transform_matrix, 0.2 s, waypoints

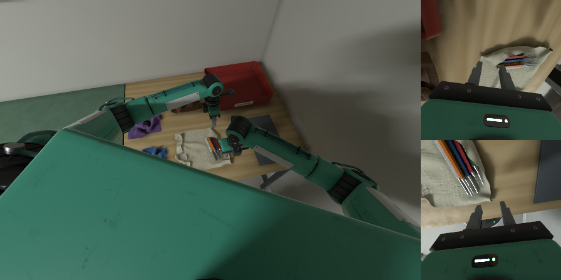R 424 20 93, 0 0 -100, 49 -87 0, 40. L 567 155 93, -13 -6 -99, -86 -49 14, 38. Base. Head 18 62. Camera 117 21 778, 44 14 -88, 31 -95 0
right matrix: 0.870 0.493 0.002 0.424 0.493 -0.870 -0.003 0.020 0.000 0.004 -1.000 0.093; gripper: 0.040
left matrix: 0.498 -0.858 -0.125 0.567 -0.867 -0.493 -0.065 0.155 -0.006 0.141 -0.990 0.093; gripper: 0.038
base: 0.000 0.000 0.000
head: 0.315 1.082

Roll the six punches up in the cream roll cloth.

right matrix: 0.870 0.493 0.002 0.424 0.493 -0.870 -0.003 0.020 0.000 0.004 -1.000 0.092
left matrix: 0.498 -0.858 -0.126 0.560 -0.867 -0.493 -0.065 0.158 -0.006 0.141 -0.990 0.087; gripper: 0.023
head: 0.313 1.083
